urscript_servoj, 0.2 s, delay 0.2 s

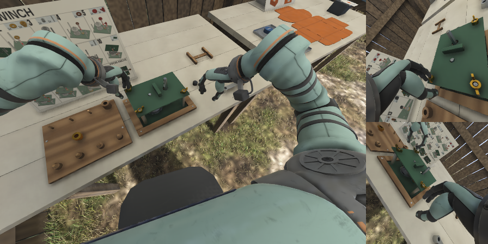R joints 42 61 -7 144 111 -118 79, 381 -194 142, -2 0 -100, 87 50 -2, 32, tips 13 17 104, 20 62 105, 6 62 105. L joints 75 54 -50 123 88 -100 87, 479 79 125, 0 0 -100, -91 42 0, 31, tips 13 -17 105, 20 -61 105, 5 -60 105. Torso joints 205. Base. Camera 150 -22 456, 43 -17 -89, -28 -96 5
servoj([0.7245, 1.0663, -0.1248, 2.5153, 1.9315, -2.0651, 1.3770]) # right
rq_move(154) # right
set_thumb([0.013, 0.017, 0.104]) # right
set_index([0.020, 0.062, 0.105]) # right
set_middle([0.006, 0.062, 0.105]) # right
servoj([1.3072, 0.9348, -0.8741, 2.1550, 1.5428, -1.7513, 1.5147]) # left
rq_move(155) # left
set_thumb([0.013, -0.017, 0.105]) # left
set_index([0.020, -0.061, 0.105]) # left
set_middle([0.005, -0.060, 0.105]) # left
set_torso([0.205])
set_base([0.000, 0.000, 0.0000])

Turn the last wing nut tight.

servoj([0.7243, 1.0675, -0.1240, 2.5170, 1.9323, -2.0650, 1.3783]) # right
set_thumb([0.012, 0.017, 0.104]) # right
set_index([0.020, 0.061, 0.105]) # right
set_middle([0.006, 0.061, 0.105]) # right
servoj([1.2923, 0.9363, -0.8525, 2.0737, 1.5317, -1.7056, 1.4108]) # left
set_middle([0.005, -0.061, 0.105]) # left
set_base([0.000, 0.000, 0.0001])
